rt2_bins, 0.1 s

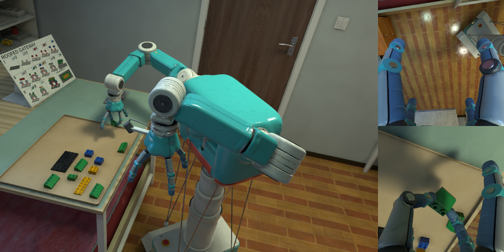R 356 -408 846, -1 0 -100, -45 89 0, 25, tips 0 -18 122, 80 0 120, 0 20 122, -81 0 120. L 451 314 1179, 0 0 -100, 1 -100 0, 126, tips 0 73 123, 73 0 123, 0 -73 123, -73 0 123. Base. Camera 709 818 1702, -45 -70 -55, -88 46 14

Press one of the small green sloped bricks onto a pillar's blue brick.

0 125 116 132 128 128 104 234 128 128 128 130 128 128 128 128 128 130 128 129 128 128 128 128 128 128 0 128 128 128 128 128 128 128 128 128 128 128 128 128 128 128
